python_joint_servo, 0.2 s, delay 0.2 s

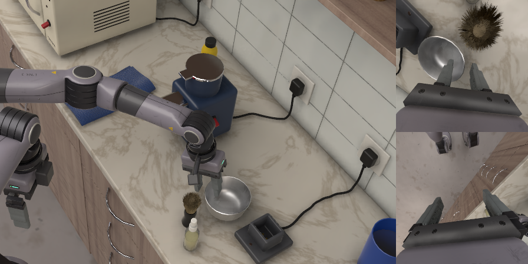R joints 126 8 -88 88 -55 98 -97, 341 7 291, 0 0 -100, 0 100 0, 94. L joints 84 24 -77 40 -103 80 -86, 656 286 59, 21 -4 -98, -96 20 -21, 41. Torso joints 356. Camera 694 -586 1277, -6 65 -76, 98 19 9
right.servo_j([2.195, 0.139, -1.535, 1.536, -0.953, 1.702, -1.691])
right.gripper.move(0.094)
left.servo_j([1.472, 0.414, -1.347, 0.703, -1.792, 1.405, -1.502])
left.gripper.move(0.041)
torso.move(0.356)

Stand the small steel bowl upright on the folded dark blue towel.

left.servo_j([1.450, 0.390, -1.351, 0.659, -1.795, 1.372, -1.522])
